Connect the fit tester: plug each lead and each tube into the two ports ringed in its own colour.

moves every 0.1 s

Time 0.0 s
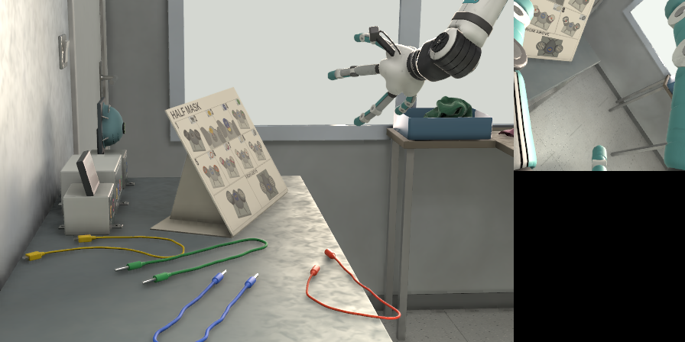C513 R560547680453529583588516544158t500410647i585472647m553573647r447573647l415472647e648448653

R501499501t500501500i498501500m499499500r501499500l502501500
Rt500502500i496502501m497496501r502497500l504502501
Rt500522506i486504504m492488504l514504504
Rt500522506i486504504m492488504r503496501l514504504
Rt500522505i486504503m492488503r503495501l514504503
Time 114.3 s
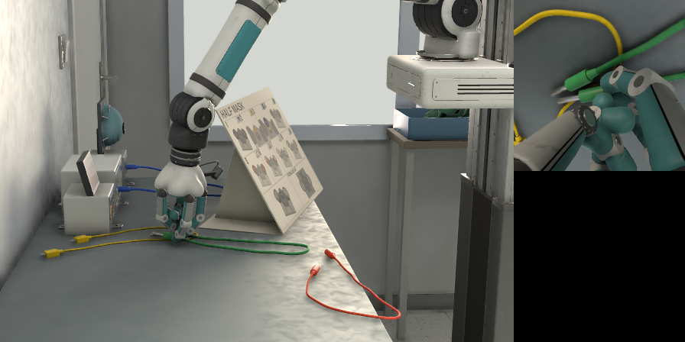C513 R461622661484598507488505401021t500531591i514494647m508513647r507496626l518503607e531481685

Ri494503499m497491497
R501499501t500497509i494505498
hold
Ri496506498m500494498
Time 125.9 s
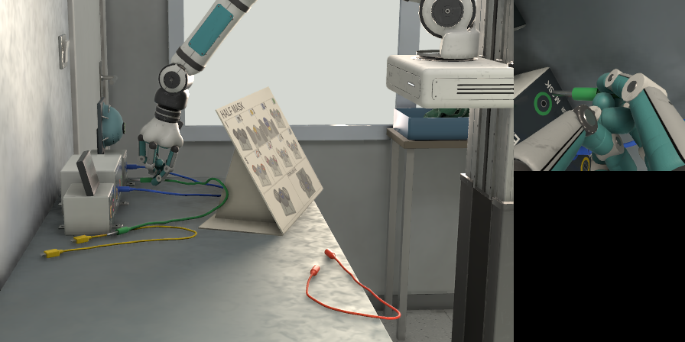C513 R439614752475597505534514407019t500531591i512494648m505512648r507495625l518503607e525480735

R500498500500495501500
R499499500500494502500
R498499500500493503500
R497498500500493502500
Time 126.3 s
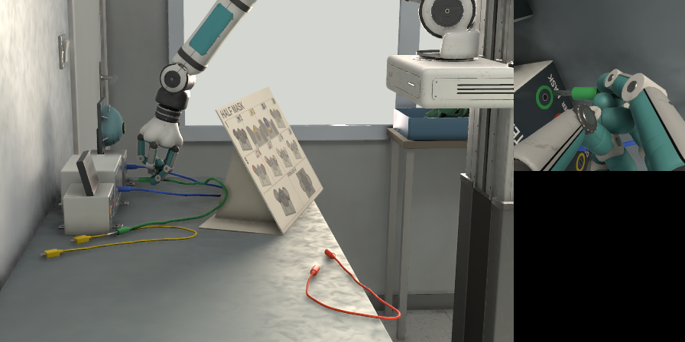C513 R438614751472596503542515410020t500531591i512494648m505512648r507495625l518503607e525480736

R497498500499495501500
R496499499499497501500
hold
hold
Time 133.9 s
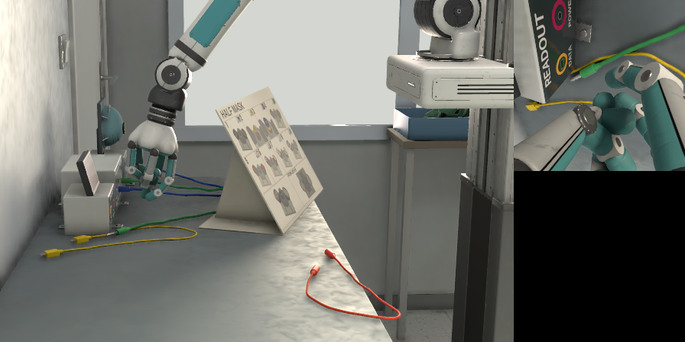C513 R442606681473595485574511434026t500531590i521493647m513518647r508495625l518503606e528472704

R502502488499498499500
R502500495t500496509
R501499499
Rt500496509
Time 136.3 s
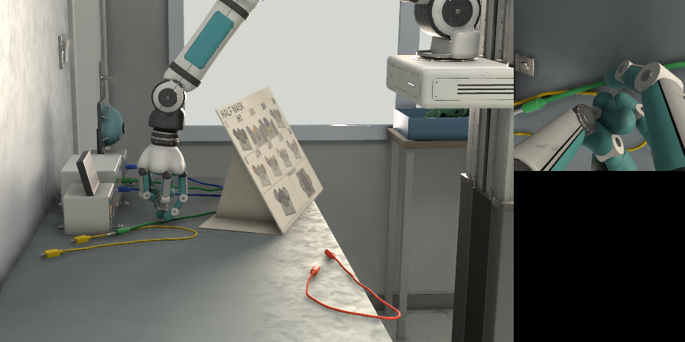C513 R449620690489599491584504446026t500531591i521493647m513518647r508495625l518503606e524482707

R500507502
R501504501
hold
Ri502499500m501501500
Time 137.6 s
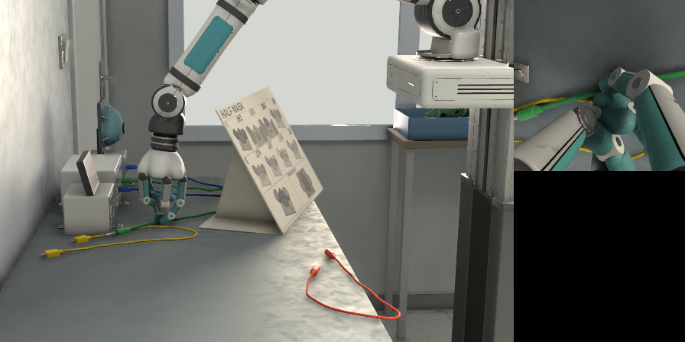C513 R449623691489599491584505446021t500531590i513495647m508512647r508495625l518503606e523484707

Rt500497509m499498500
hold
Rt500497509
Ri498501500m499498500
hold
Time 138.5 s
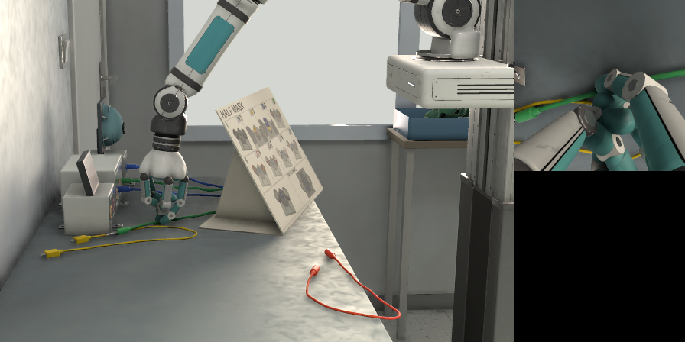C513 R451623692489599492583505444019t500531590i510494646m505510646r508495625l518503606e523483707

R515500514501506499500i498502500
R517500516500507499500m502500500
R518501516500507499500m501499499
R518501515501507499500m501499500
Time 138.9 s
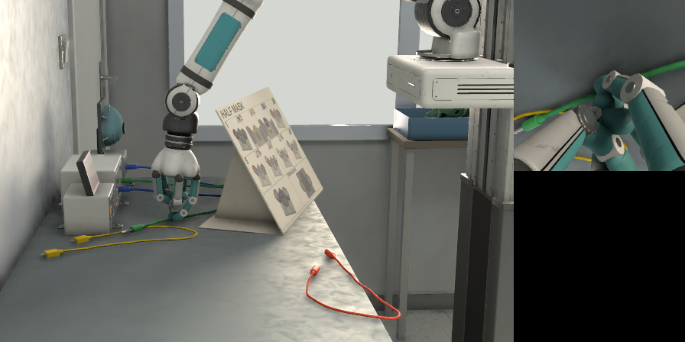C513 R457623698489599494577504436019t500532591i509494647m505510646r508495625l518503606e525479709

R517501515501507499500t500496509
R513500512500506499500
R510500509500504499500m500498500
Rt500497509
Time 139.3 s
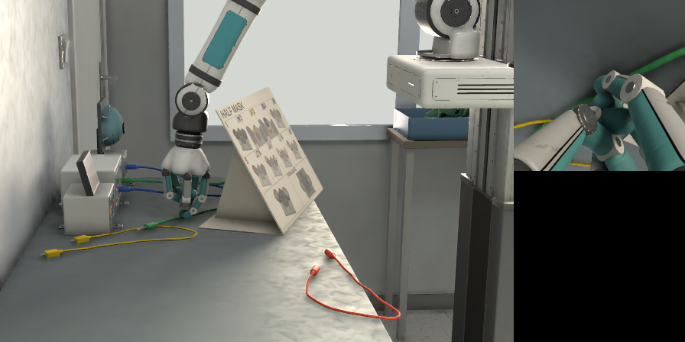C513 R462623702490599495572504431018t500531590i509494647m505510647r508495625l518503606e526476711

Rm499497500
Rt500497509m499497499
hold
R501501501t500497509i507501500m503505500
Rt500497510
hold
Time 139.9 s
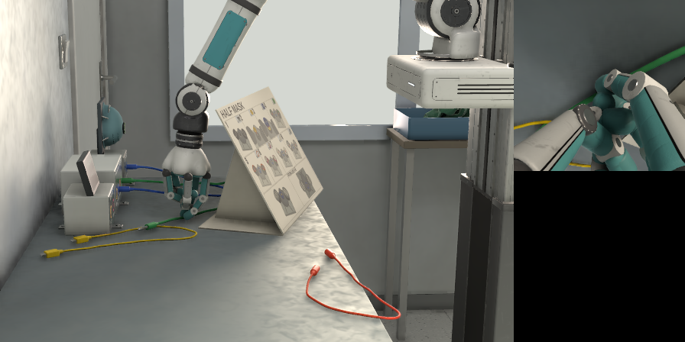C513 R462623702490599495572504431020t500532591i511494646m505511646r508495625l518503606e526476712

Ri507501500m504505500
Ri507502500
Ri507502500m504504500
Ri507501500m505505501
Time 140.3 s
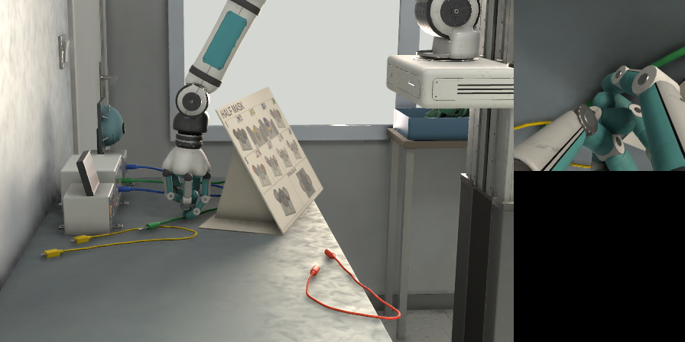C513 R462623702490599495572503431022t500532591i516496645m508514645r508495625l518503606e526476712

Rt500496509i507499501m507507503
Ri507495502m508509505
Ri508492503
Ri507490504m504507504
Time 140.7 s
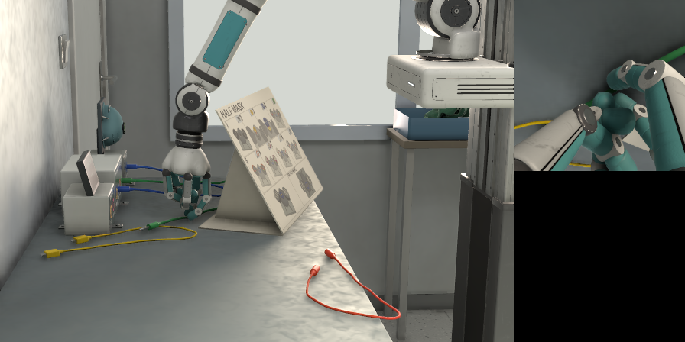C513 R462623702490599495572504431025t500531591i523493646m511517646r508495625l518503606e526476711

Ri503492503m503506503
Ri498495502m501505503
Rt500497509i496499501m504505502
Ri495503500m505505502
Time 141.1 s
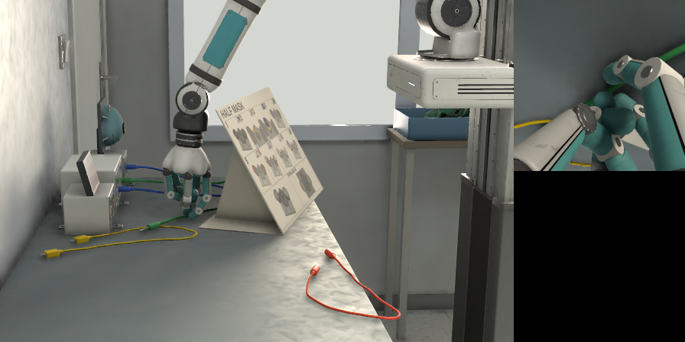C513 R462623702491599495572504431026t500531590i522489647m511518647r508495625l518503606e526476711

Ri495507499m507504501
Rt500497509i497510499m509503501
Ri501510499m509502501
Ri505507499m510502502
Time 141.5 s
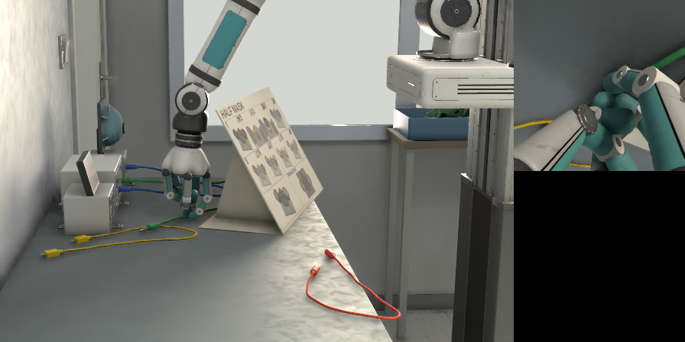C513 R462623702491599495572503431027t500531591i517497646m513519646r508495625l518503606e526476711

Rt500497510i506500500m508501503
Ri503495501m504499502
Ri501494501m499498501
Rm496497501
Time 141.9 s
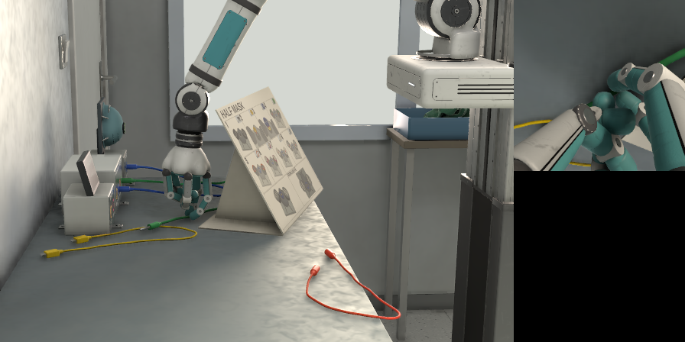C513 R462623702491599495572503431027t500532592i521496646m516517646r508495625l518503606e526476711

Ri500496501m493498500
Rt500496509i501495501m492500501
Rt500496508i502494501m493504501
Ri504493502m498507501
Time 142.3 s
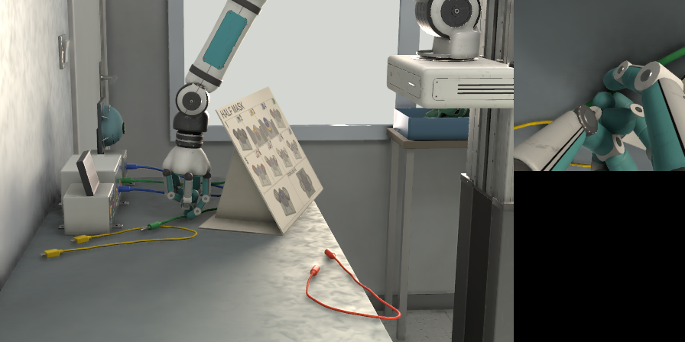C513 R462623702491599495572503431023t500532591i520494646m509515646r508495625l518503606e526476711

Rt500496509i506494503m502508501
Rt500497510i507497503m505503500
hold
R500499500500499500500
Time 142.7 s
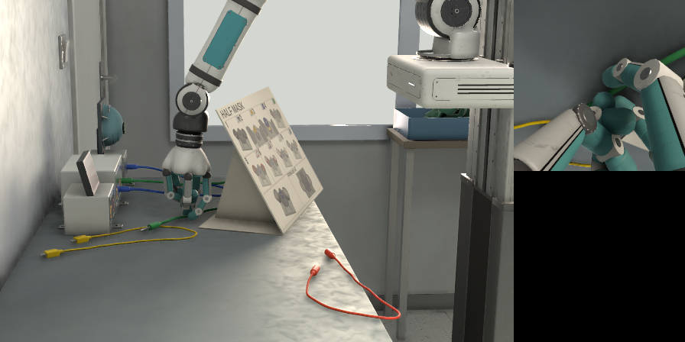C513 R462623702491599495572503431026t500531591i520491646m510519646r508495625l518503606e526476711

R499497499500498500500i501503501m505499501
R497496496500495501500i502505501m503499501
R495496494499493501500i500508500
R493497491499490501500t500496509i499503499
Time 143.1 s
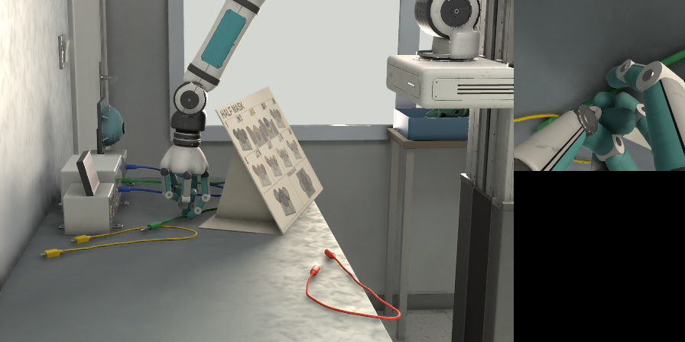C513 R461622700491599494576504436027t500531591i523495647m514518647r508495625l518503606e526476711

R491498490499487501500i499499499
R490499488499486501500i499497499
R491499488499486501500t500497510m499500500
R492499489499487501500i500498500
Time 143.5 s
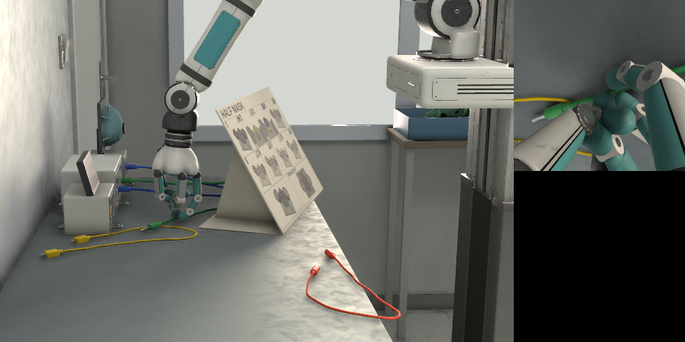C513 R456622695491599491588504452026t500531591i521494646m514518647r508495625l518503606e525479709

R493499491499489501500
R493500492499492501500
R494501492500495501500
R496501493
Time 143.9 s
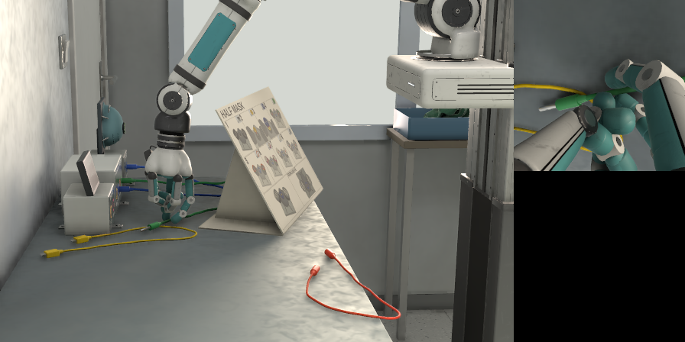C513 R453622691491599490593504463026t500531591i521493646m513518647r508495625l518503606e524482707

R497501495500499500500t500496509
R498501498
hold
Rm501500500
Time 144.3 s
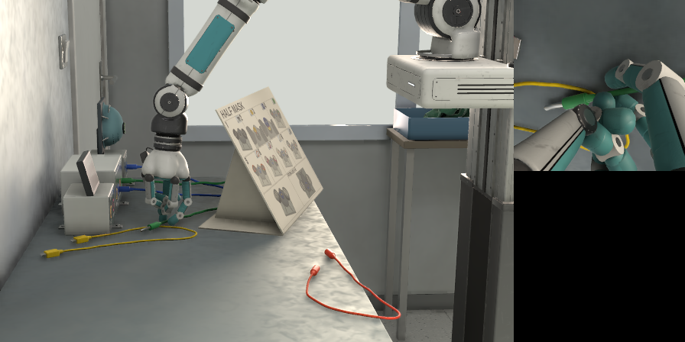C513 R452623689491599490593504465026t500531591i521493646m513518647r508495625l518503606e524483706

Rm501501500
Rm502501500
R499499498
R497499495i500500501
R496500493m501501501
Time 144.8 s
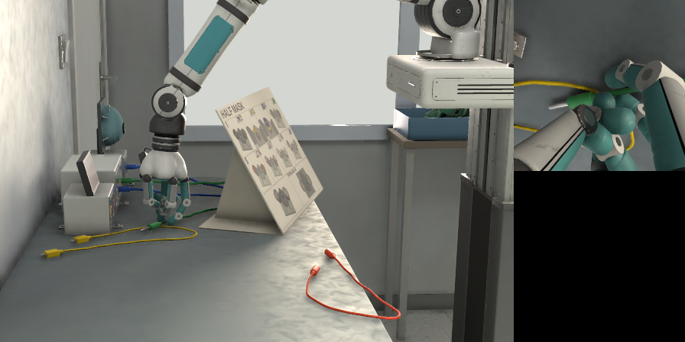C513 R451623688491599490593505464027t500531590i521493647m514518646r508495625l518503606e523484706

R496500493t500497509m500501501
R496500493m499501501
R497500493i501500500m497501501
R499500496t500497510
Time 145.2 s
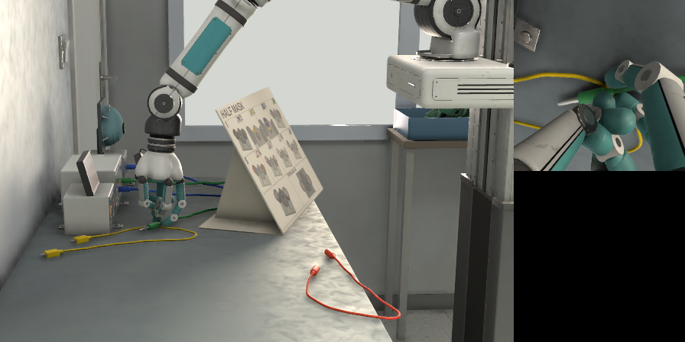C513 R449622685491599490593505465026t500531590i521493647m514518647r508495625l518503606e523485704

R500500499i501499499m496501500
hold
Rm499501500
Ri500500501m501501500
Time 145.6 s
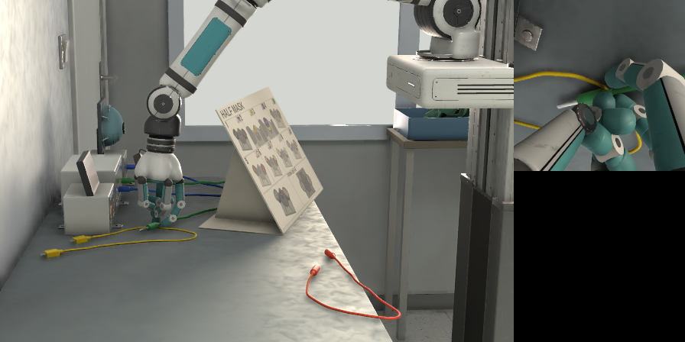C513 R449623684491599490593505465025t500531591i522492646m511518647r508495625l518503606e523486704

Ri498501501m502499500
Ri495502500m499494500
Rt500497509i495502500
Ri495503500
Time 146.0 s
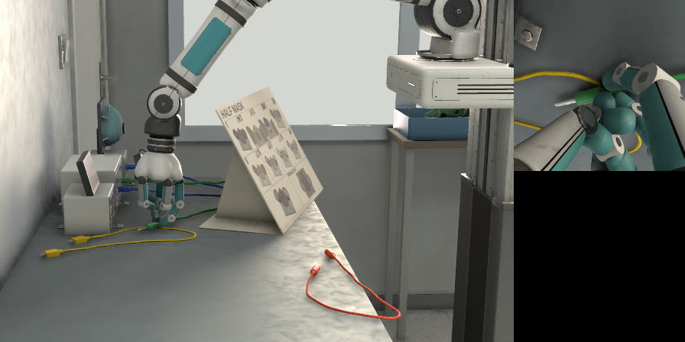C513 R449623684491599490593505465024t500531591i518494647m511515647r508495625l518503606e523486704

Ri495502500m499496500
Ri495502500
Ri494502500m500496500
Rm500496499
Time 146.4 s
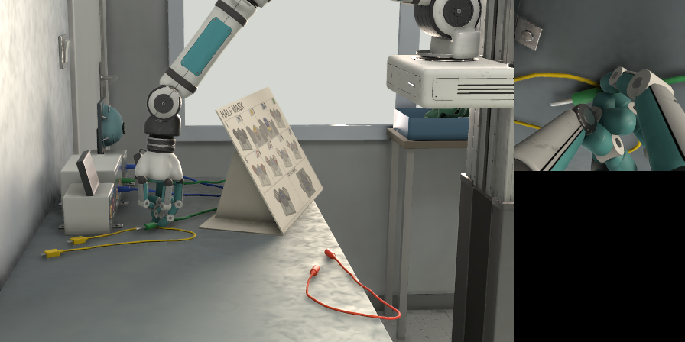C513 R449623684491599490593505465022t500531591i515495648m509513647r508495625l518503606e523486704

Rt500497509i493503498m500495499
hold
Ri494503498m501496499
Rt500496509m501496500
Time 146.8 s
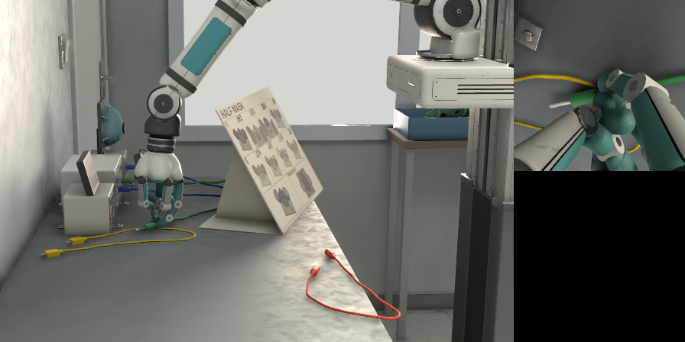C513 R449623684491599490593505465021t500532591i512495648m506512647r508495625l518503606e523486704

Ri495503498m501495500
Ri495503498m501495499
Rt500497510m500495499
hold
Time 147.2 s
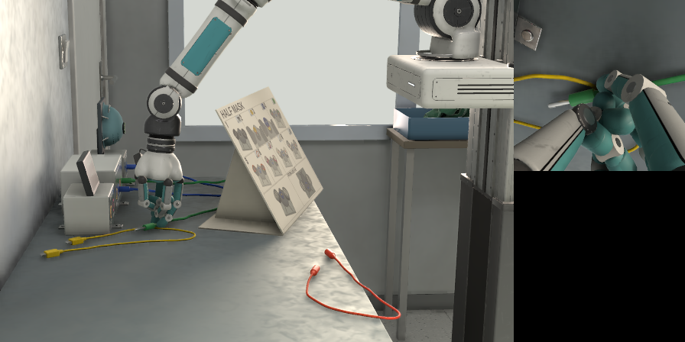C513 R449622684491599490593505465020t500531591i511495648m505511648r508495625l518503606e523486704

hold
Rm500495499
R500498501
R500494501m500495499
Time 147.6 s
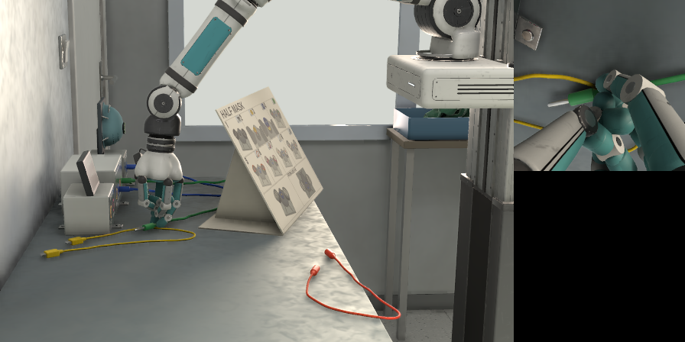C513 R449622684491599490593505465019t500532591i511494648m505511648r508495625l518503606e523486704

R501488502t500496509m499494499
R501480507499503501500
R500475514498506502500
R499476525497510503500
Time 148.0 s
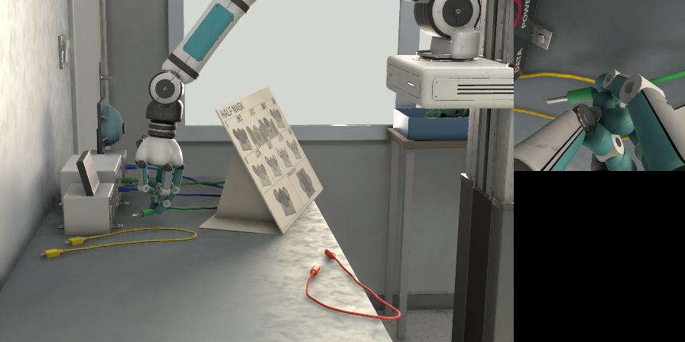C513 R448614688488599489591506459018t500531591i510493648m504510649r508495625l518503606e525479706

R499480533496514503500
R499483538495516504500m499494499
R498484540496517505500
R498486541497518505500
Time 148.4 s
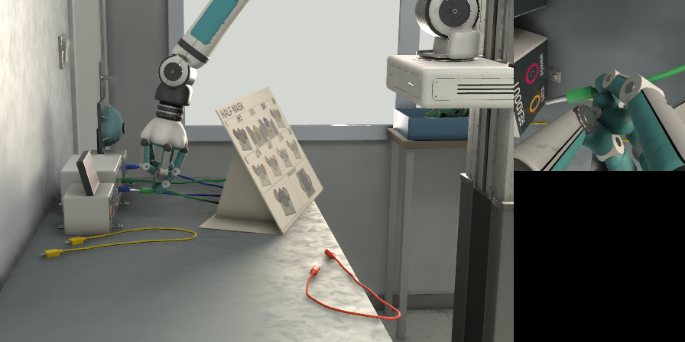C513 R447608702480597486580508440018t500531590i510493648m504509649r508495625l518503606e528471715

R498487542497518505500
R498489543498517504500t500497509
R497491544498517504500m499494498
R497494545499518504500t500497510
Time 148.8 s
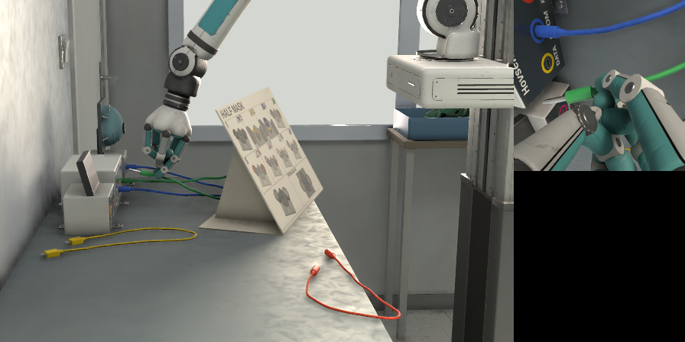C513 R445603723470595490558510419018t500531590i510493648m503509650r508495625l518503606e531466724

R497496546499518503500
R496497546500517503500m499494498
R497499547500517502500i496505498
R497500547500516502500
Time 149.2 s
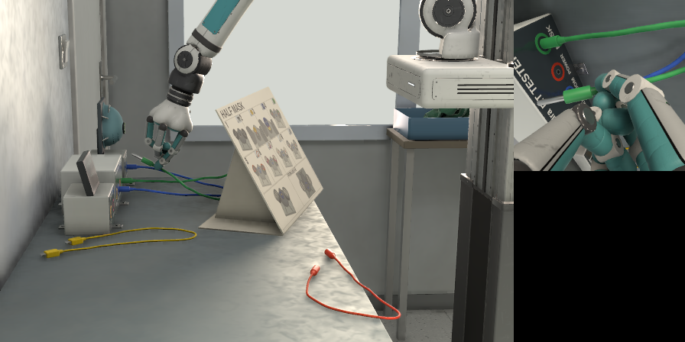C513 R443602743465594497535511407017t500531592i510493648m503508650r508495625l518503606e532466732

R498501546500515502500m499494498
R500502546500513502500
R501504546501512501500
R502505546501511501500t500497509
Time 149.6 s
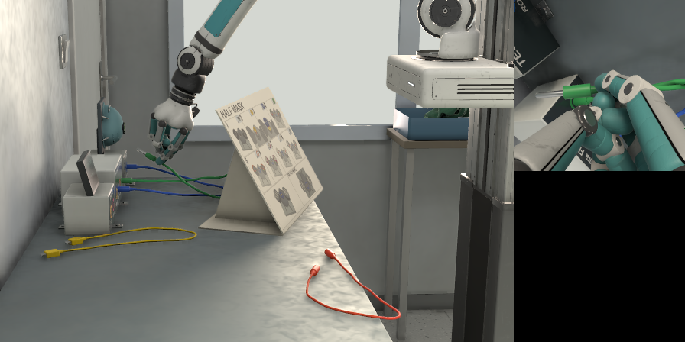C513 R443604763463593505516511402017t500531591i510493648m503508650r508495625l518503606e532469740

R502506544500509501500
R503506539500507500500
R503504532501505500500t500496509
R503503522501504500500
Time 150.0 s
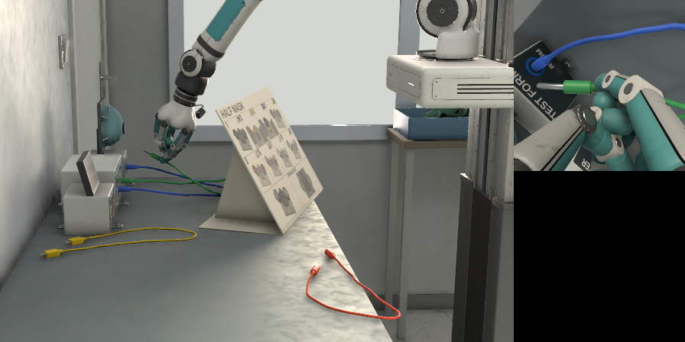C513 R444607779463593508507512401017t500531591i510493648m503508650r508495625l518503606e532473748

R503502514
R502500506500501500500t500497509
hold
R501499500
Rt500497509
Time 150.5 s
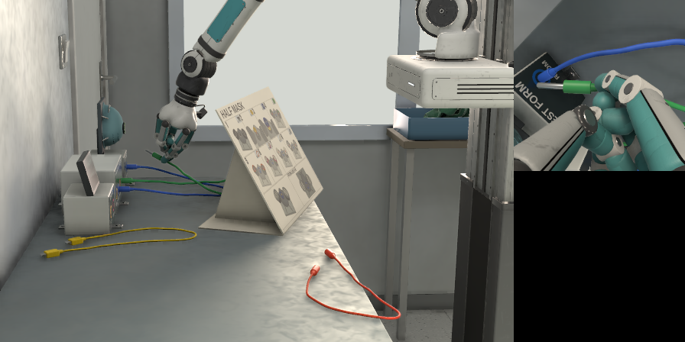C513 R444607782464593509505512401017t500531590i510493648m503508650r508495625l518503606e532474750

hold
Rt500497509
R501499499t500497510
R501499498
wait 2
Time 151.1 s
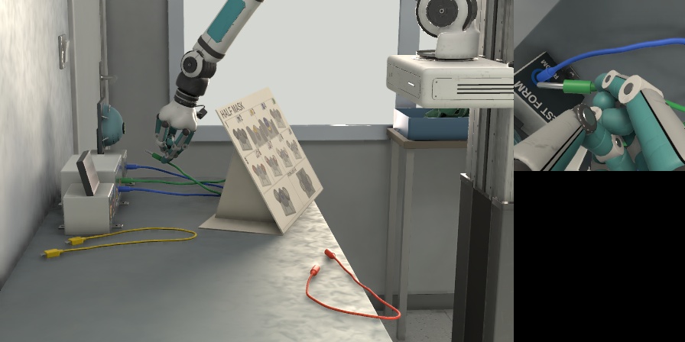C513 R444607781464593509505512401018t500532592i510493648m503508650r508495625l518503606e532474750

hold
hold
R502500498500501499500t500496508
R502502497500502498500t500496509
R501505494499504496500
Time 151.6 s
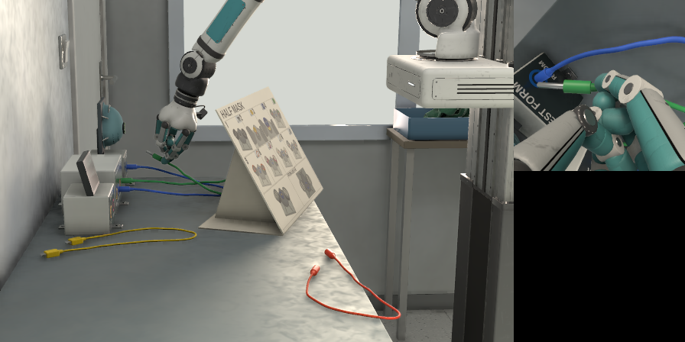C513 R444608781465593509504511401017t500531590i510493648m503508650r508495625l518503606e531475749

R500508491498506495500
R500510488497508493500
R501512486497510491500
R502513487497510491500
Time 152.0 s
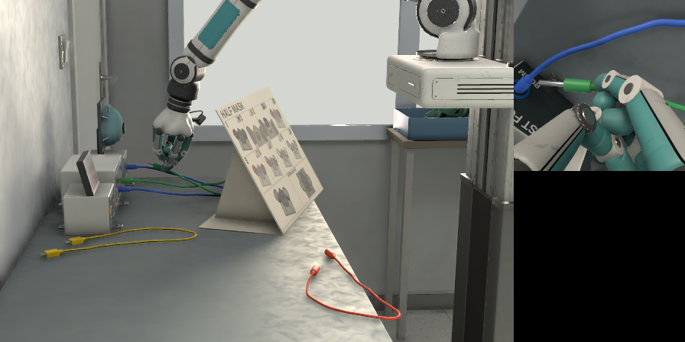C513 R444613776476597509493508401017t500531591i510493648m503508650r508495625l518503606e528480747

R501514488497508492500t500497509
R501514491497506494500
R501515494498505496500t500497509
R501513497498503498500
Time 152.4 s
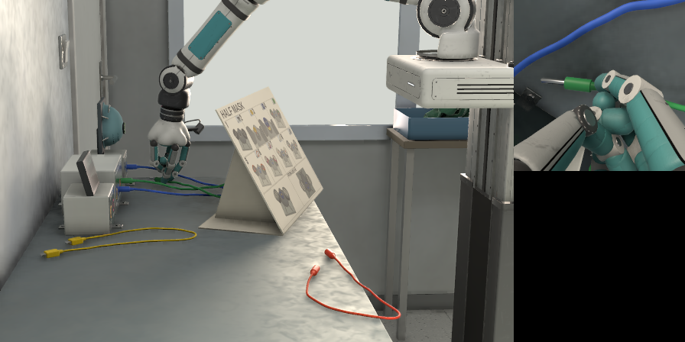C513 R445619772487599507484505401017t500531591i510493648m503508650r508495625l518503606e525488745

R501509498t500497509
R501504499500500500500t500497510
hold
R501500500
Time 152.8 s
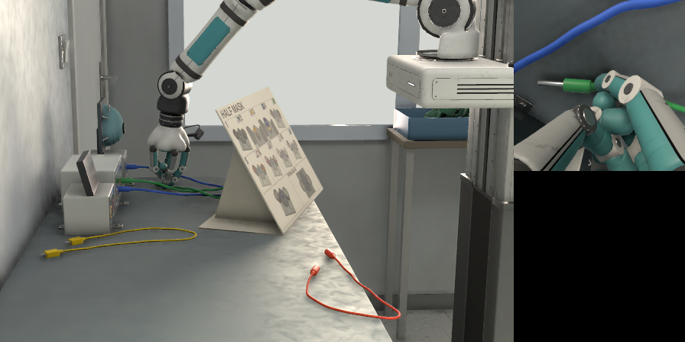C513 R445622771487599507483504402017t500532592i510493648m503508650r508495625l518503606e524490745

hold
hold
hold
Rt500496508
Rt500496509i507502501m507502502
